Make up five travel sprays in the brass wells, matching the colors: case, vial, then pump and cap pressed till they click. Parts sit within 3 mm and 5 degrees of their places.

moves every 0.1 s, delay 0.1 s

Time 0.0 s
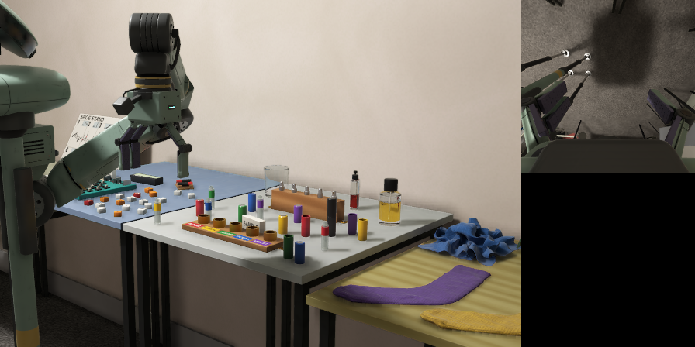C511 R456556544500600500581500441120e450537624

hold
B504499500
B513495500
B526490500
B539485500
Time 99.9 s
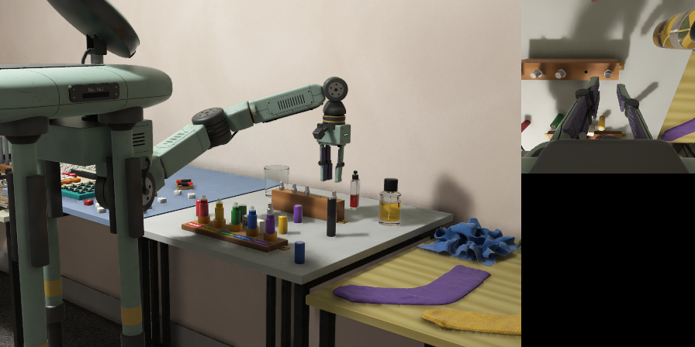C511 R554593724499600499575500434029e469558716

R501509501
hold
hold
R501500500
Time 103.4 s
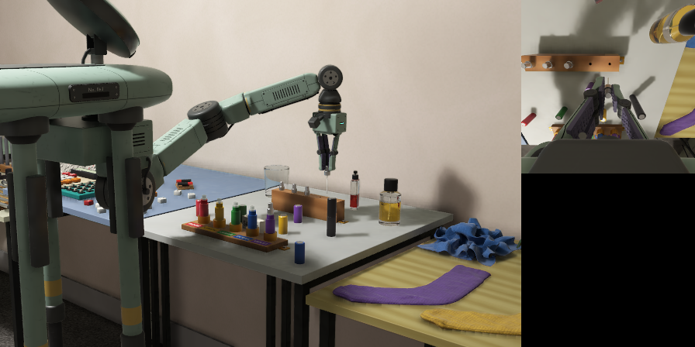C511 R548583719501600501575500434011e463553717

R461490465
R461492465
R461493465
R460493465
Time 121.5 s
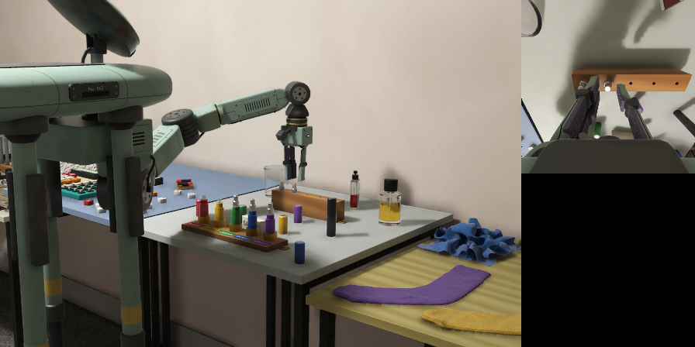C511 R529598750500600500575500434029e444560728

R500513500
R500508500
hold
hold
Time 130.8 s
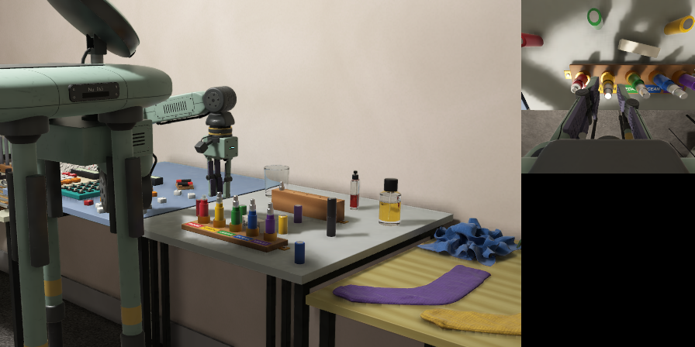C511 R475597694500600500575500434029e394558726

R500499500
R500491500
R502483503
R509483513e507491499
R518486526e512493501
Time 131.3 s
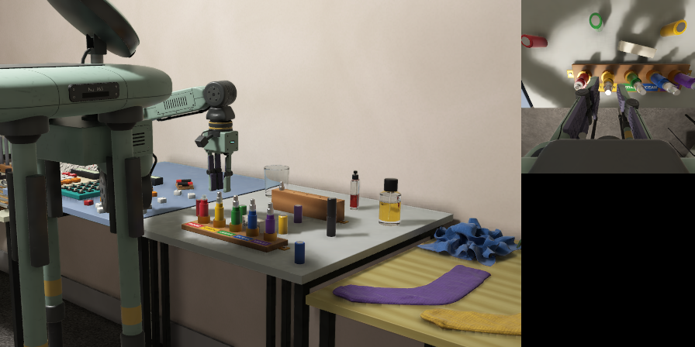C511 R476592695500600500575500434029e394556725

R526491537e518497504
R530495543
R532498546
R532500546
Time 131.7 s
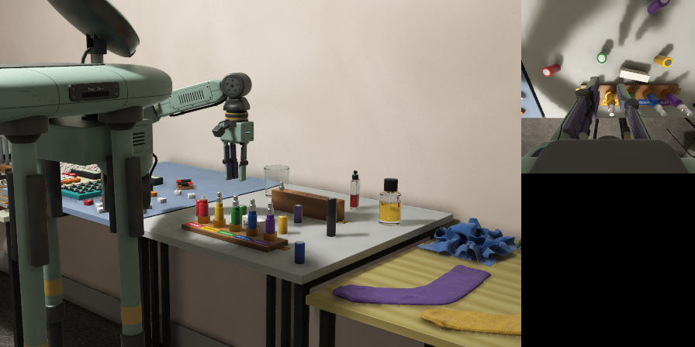C511 R487588711500600499575500434029e401555727

R532501546
R533501548
R533502546
R532503546
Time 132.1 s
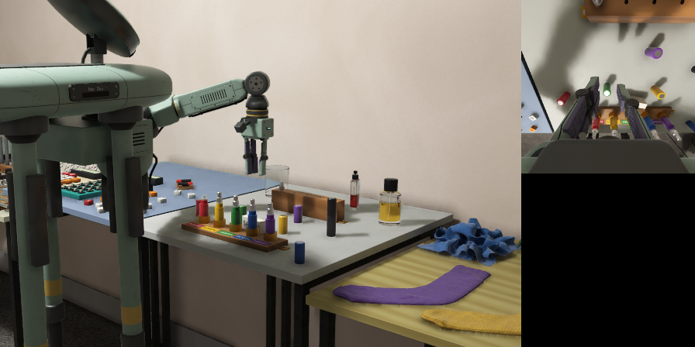C511 R501589731500600499575500434029e414557730

R532504547
R532506545
R528510540
R524513534
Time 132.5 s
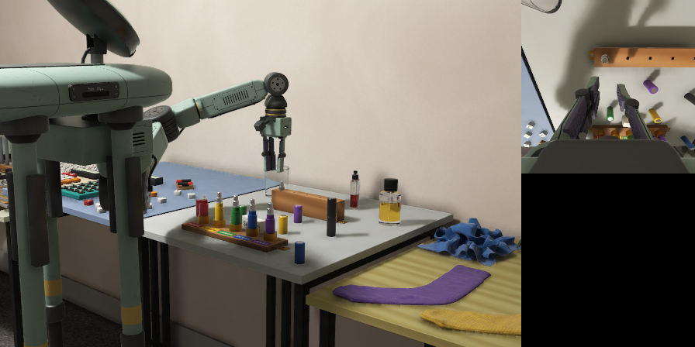C511 R514591751500600499575500434029e429558730

R514515520
R506515508
R501509502
R500503501
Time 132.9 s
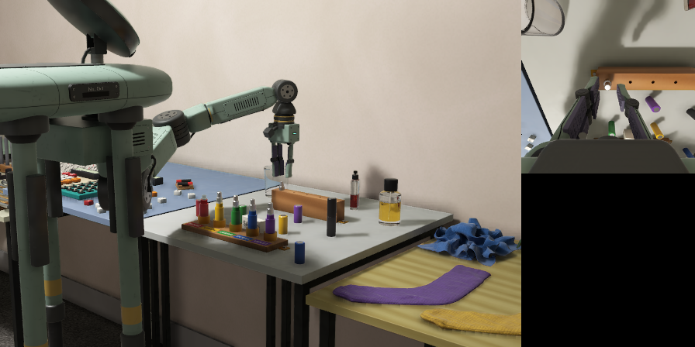C511 R519597758500600500575500434029e438561729

hold
hold
hold
R500507500
R500513500
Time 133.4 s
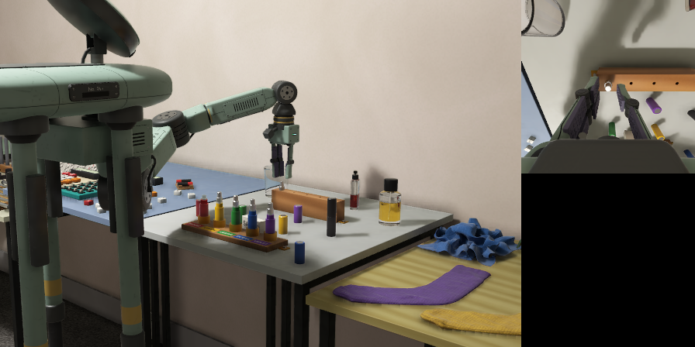C511 R519597758500600500575500434029e437561730

R500516500
R500513500
R500507500
hold
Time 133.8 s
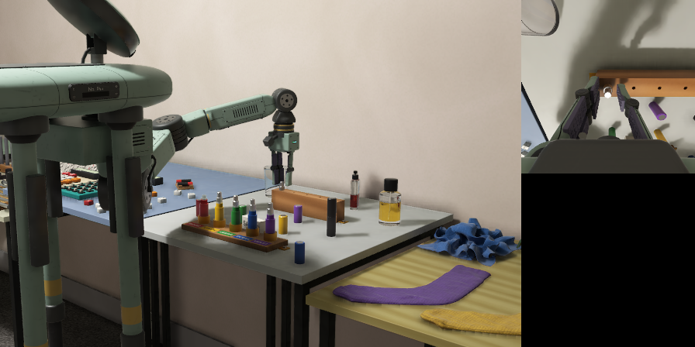C511 R519603758500600500575500434029e436564731

hold
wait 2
R500500500500500500471
hold
hold
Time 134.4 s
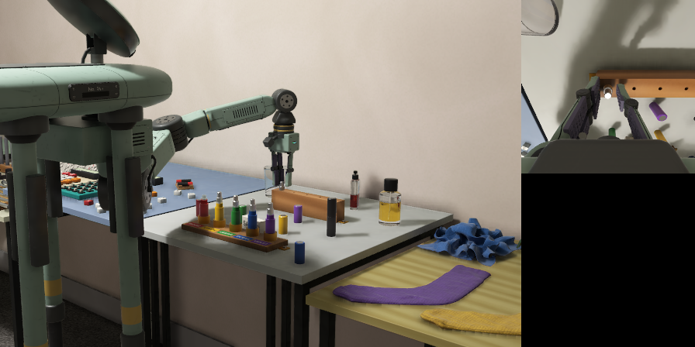C511 R519603758500600500575500434025e436564731

hold
hold
hold
hold
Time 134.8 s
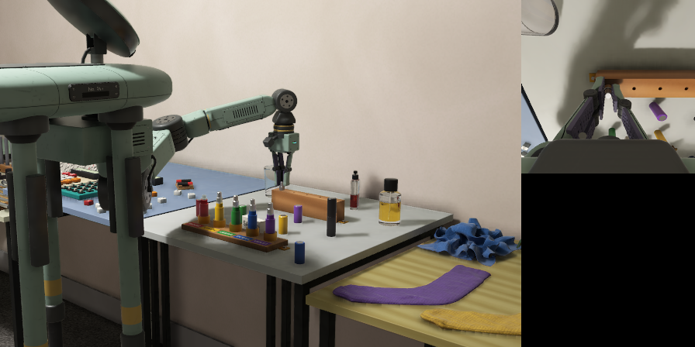C511 R519603758500600500575500434011e436564731

hold
R500496500
R500487500
R500475500
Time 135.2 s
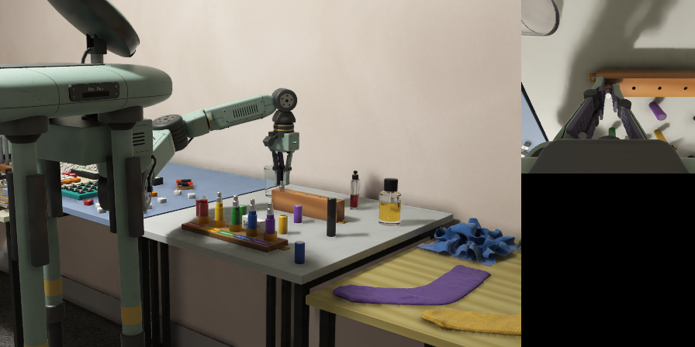C511 R519602758500600500575500434011e436564731

R500465500
R497464496
R491471491
R481478483
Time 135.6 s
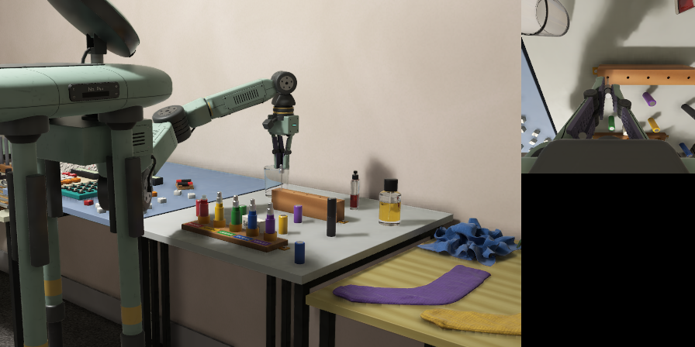C511 R518588757500600500575500434011e438557728

R472483473
R466487467
R463489464
R462491464
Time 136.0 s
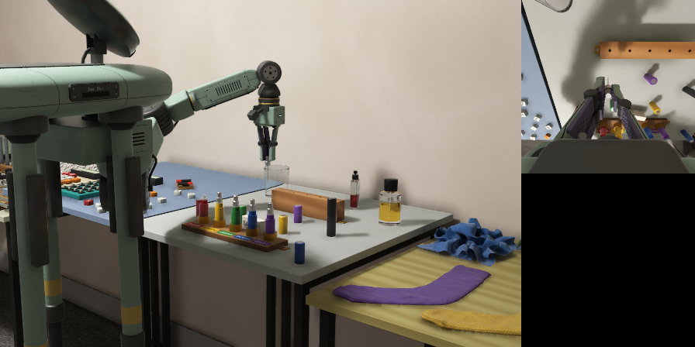C511 R506581745501600501575500434011e425553729

R462491463
R462492464
R462493464e465496493
R462494463e463492489
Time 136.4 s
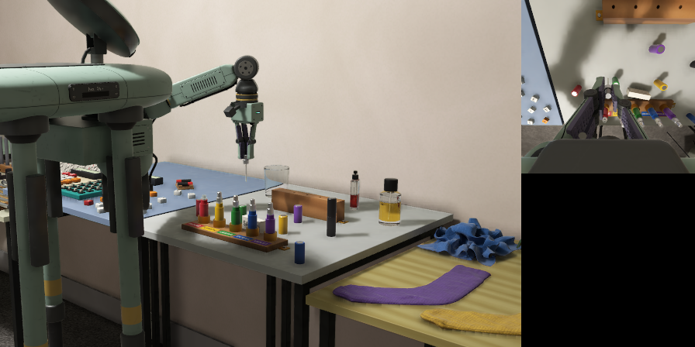C511 R490577730501600501575500434011e409552727

R462494463e460484482
R462496462e461486481
R463497464e465495484
R466501468e470502488
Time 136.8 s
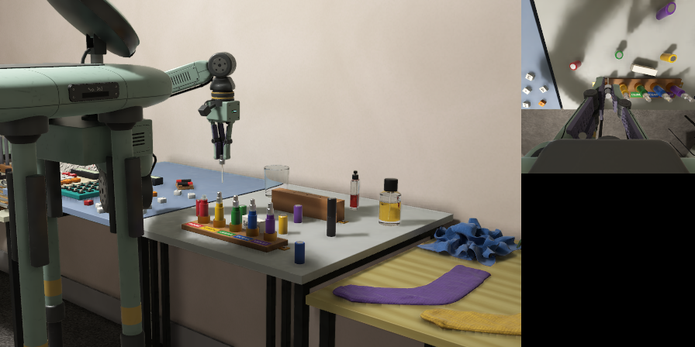C511 R474575713501600501575500434011e392547721

R473506475e477506492
R483510483e485507496
R493512492e492506499
R499510498
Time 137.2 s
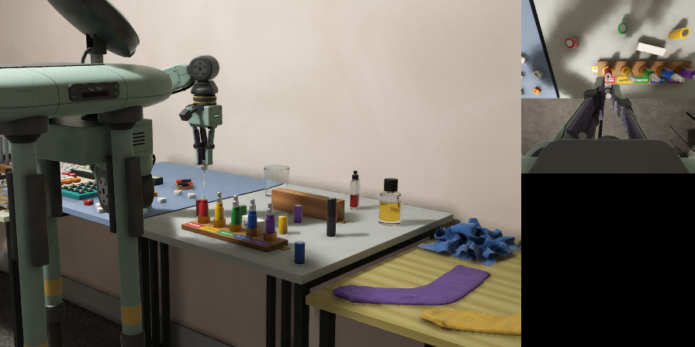C511 R464578704500600501575500434011e381549716

hold
R500501500
hold
hold
hold
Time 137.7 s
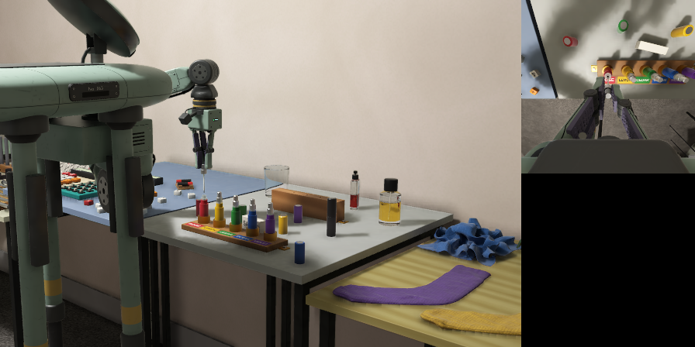C511 R464580704500600500575500434011e380550717

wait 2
R500505500
R500512500
R500520500
R500524500
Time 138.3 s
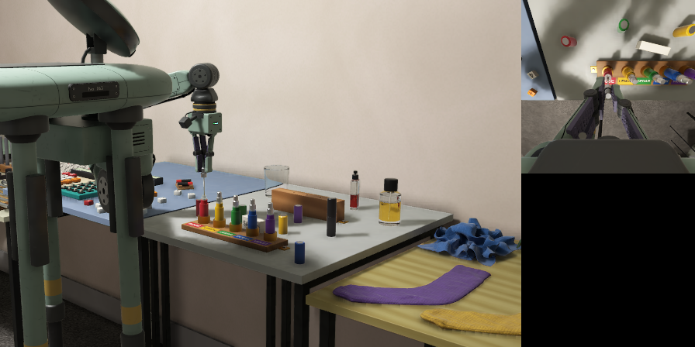C511 R464583704500600500575500434011e380551717

R500525500501500499500
R500524500
R500519500
R500512500e496505500
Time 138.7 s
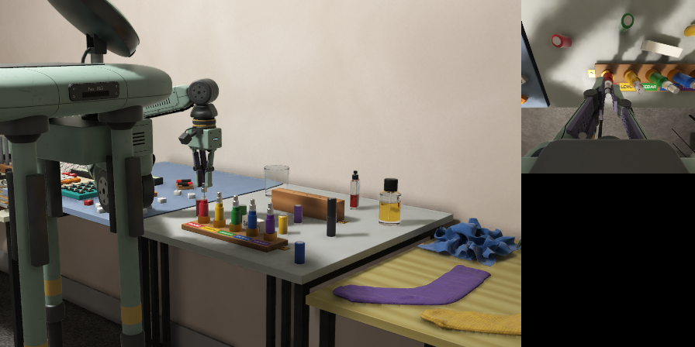C511 R464594704501600501575500434011e378557719

R500506500e498501499
Re499500499
R500504500
hold
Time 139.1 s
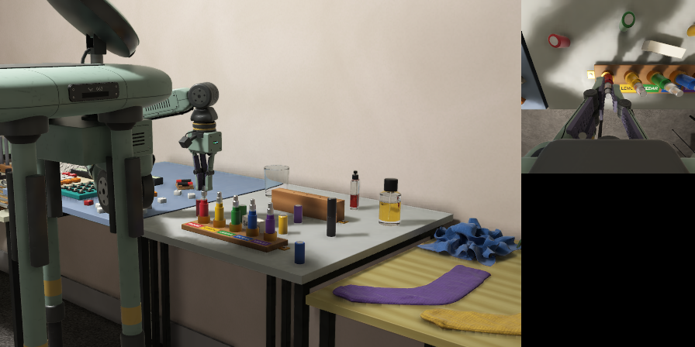C511 R464595704501600501575500434011e378557718

R500503500
R500500500499500501500
R500496500
hold
hold
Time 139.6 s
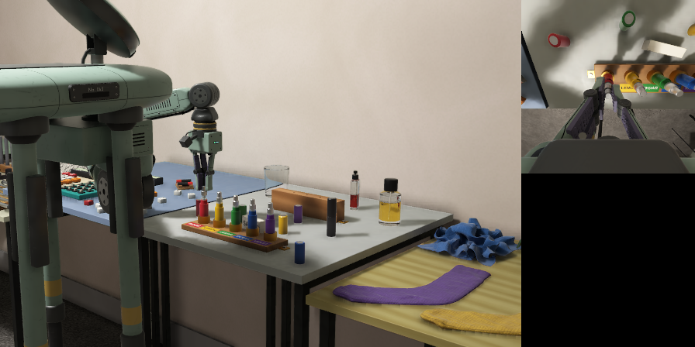C511 R464595704500600500575500434011e378557718

R500499500
hold
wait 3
R500501500
R500503500501500501500
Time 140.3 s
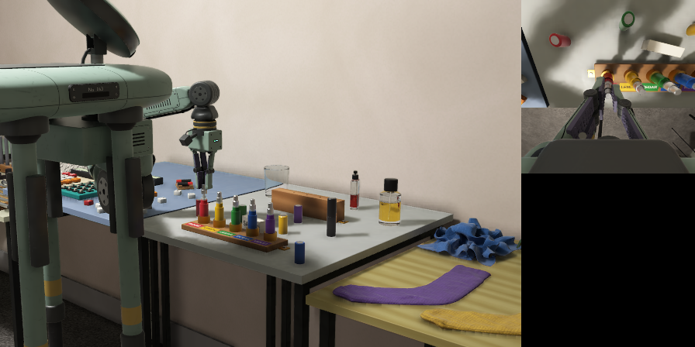C511 R464594704500600500575500434011e378557718

R500505500
R500506500501500500500
hold
hold
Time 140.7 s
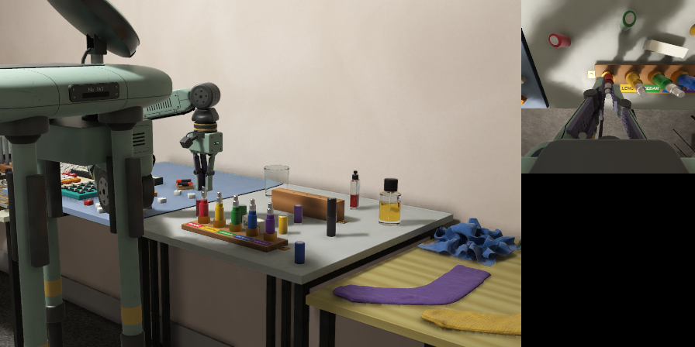C511 R464596704499600501575501434011e378557719

R500500500
hold
R500501500
R500505500499500500500
R500509500
R500512501499500499500
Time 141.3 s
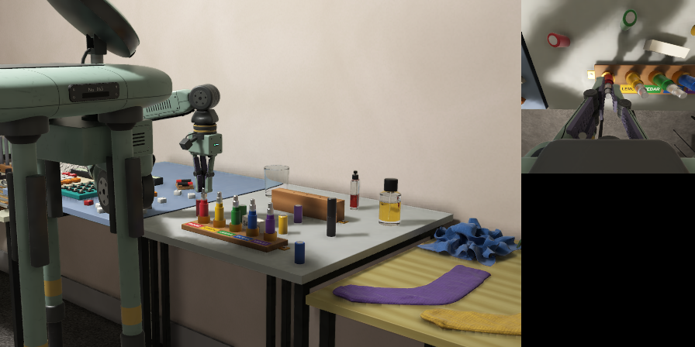C511 R464597704500600501575501434011e378558719

R500517501
R501518501
R501517500
hold
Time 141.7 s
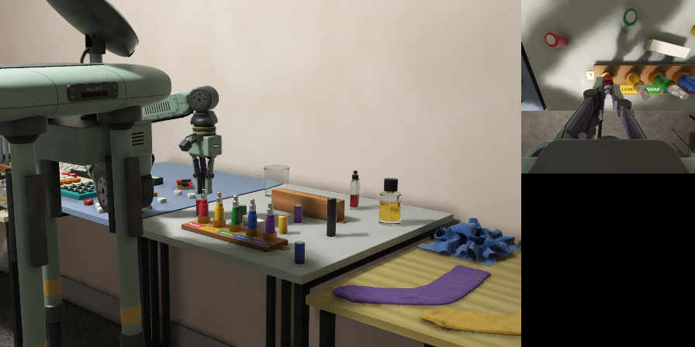C511 R464597704501600500575500434011e378559719

hold
R500508501
R500500501
R501498500
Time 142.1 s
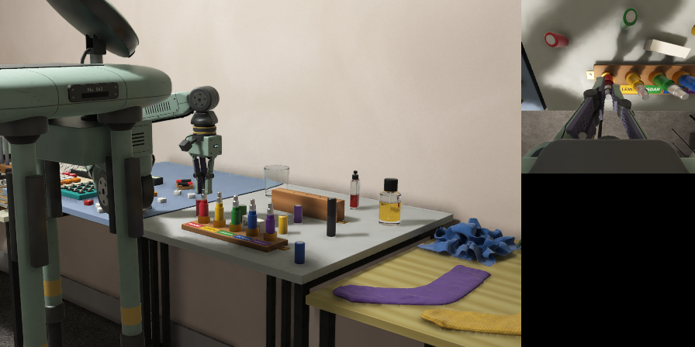C511 R464597704500600500575500434011e378559719

hold
hold
hold
R500500500500500500530
hold
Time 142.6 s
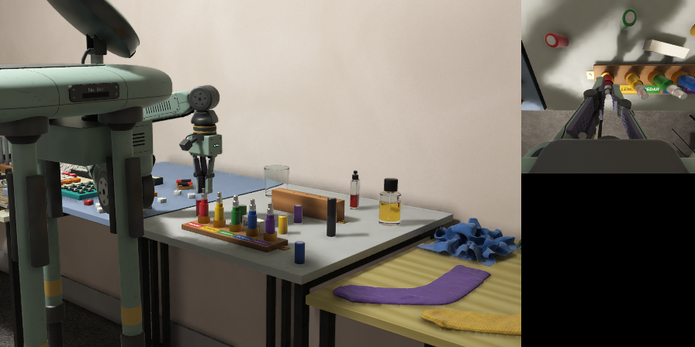C511 R464597704500600500575500434011e378559719

hold
hold
hold
hold
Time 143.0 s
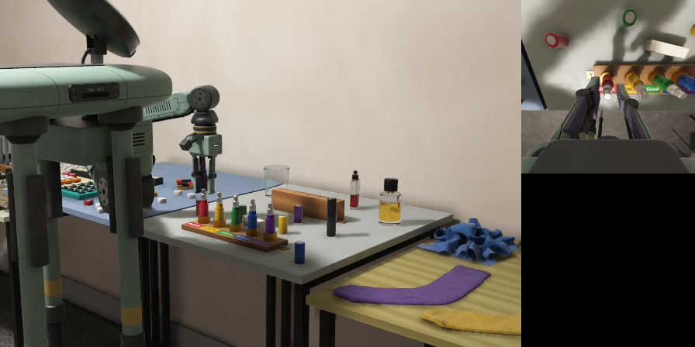C511 R464597704500600500575500434032e378559719

R500499500
R500492501
R499485502
R497484511e498493496
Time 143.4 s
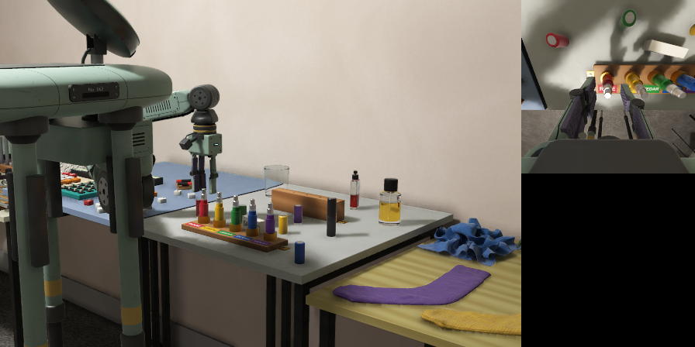C511 R464596704500600500575500434041e378558719

R495488522e492489491
R492498535e488491489
R490506545e488504494
R489514548e489504494
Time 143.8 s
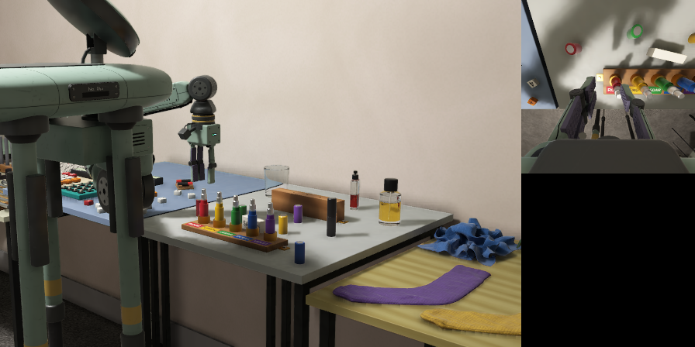C511 R462591713500600500575500434041e375555716

R490519545e491500493
R491524537e493505497
R494528527
R497524513
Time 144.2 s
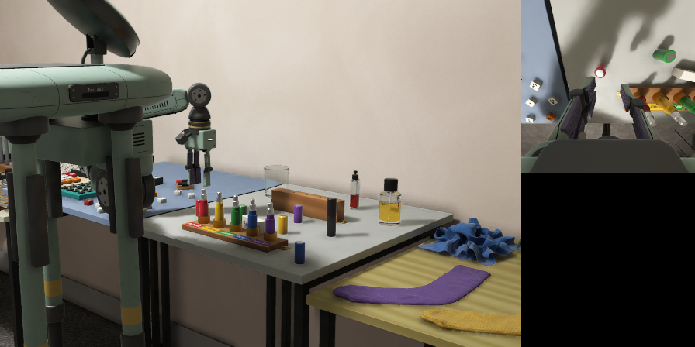C511 R457599732500600499575499434041e371557714

R499517504
R500509500
hold
hold
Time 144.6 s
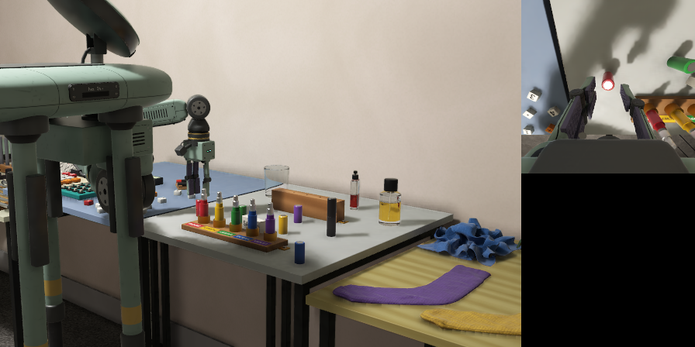C511 R457606735500600500575500434041e370561715

hold
hold
R500510500
R500520500
R500523500
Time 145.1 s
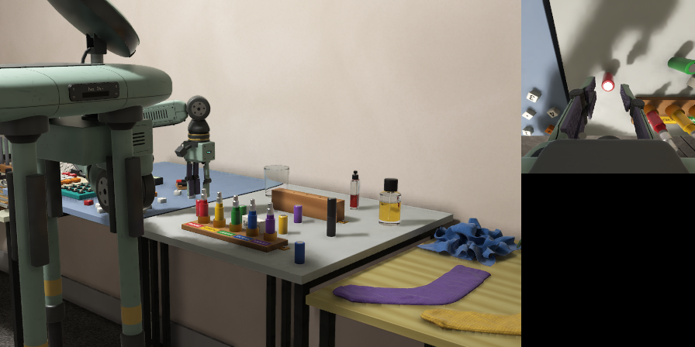C511 R457608735500600500575500434041e370562715

R500519500
R500511499
R500503500
R500501500
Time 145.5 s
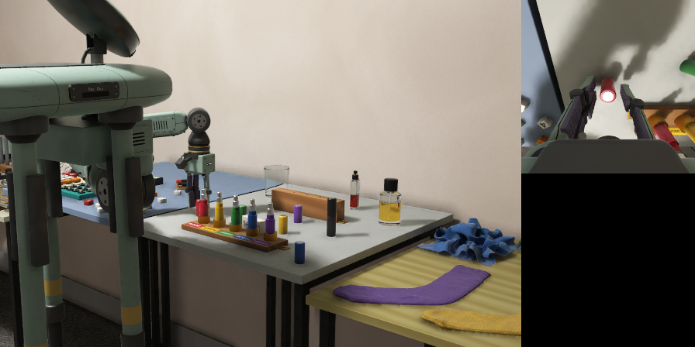C511 R457616735500600500575500434041e369566716

hold
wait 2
R500500500500500500460
hold
hold
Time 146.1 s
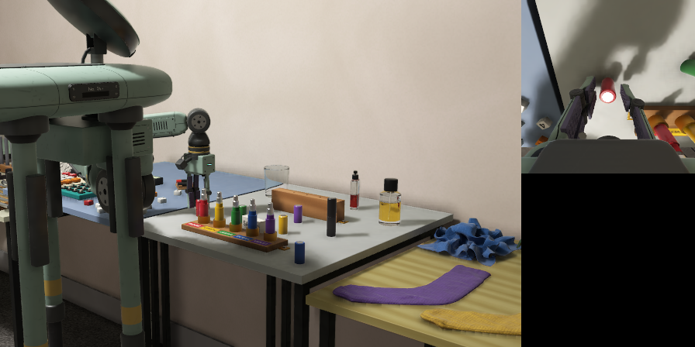C511 R457616735500600500575500434040e369566716

hold
hold
hold
hold
